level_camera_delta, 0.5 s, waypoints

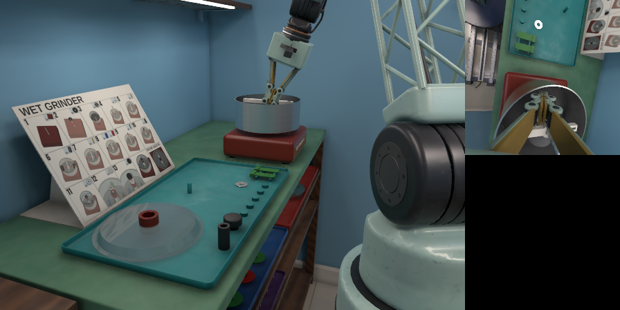R 118 232 1210, -31 94 12, -89 -33 32, 0. Base. Camera 408, 0 31 95, 100 0 0

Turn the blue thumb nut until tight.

R482494506499501499501 B500500500
